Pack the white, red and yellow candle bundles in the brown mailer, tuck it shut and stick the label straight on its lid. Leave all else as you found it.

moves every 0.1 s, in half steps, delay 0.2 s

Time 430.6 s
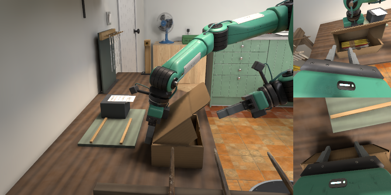C520 R503604443476597503512500599080e575528511 L557572419411544511531541586049e642524331

L511464524470516501509
L503464525470516501500
L496464524467518500508e466454518
Re504506494 L491468524467518500500e465452519
Re503506492 L490470522470516501509e467456520
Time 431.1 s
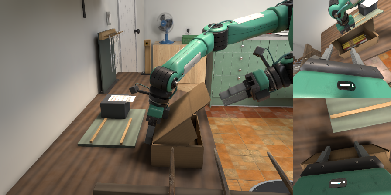C520 R503604443476597503512500599080e575528511 L558563425413548512544564563067e635514334

L490470522470516501500
L486468522467516500500
L484468523467516500500
L485468525470518501500
L484468523470518501500
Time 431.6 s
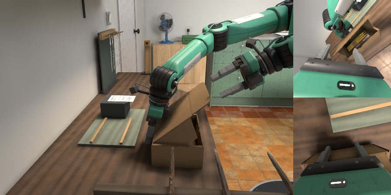C520 R503604443476597503512500599080e575528511 L553555431415551511552579533076e627501340

L482466524469516499500
L479466525469516499500e473444537
L480468524470516501500e478444534
L483470521474514501500e483454530
L489478514483508501500e490470520
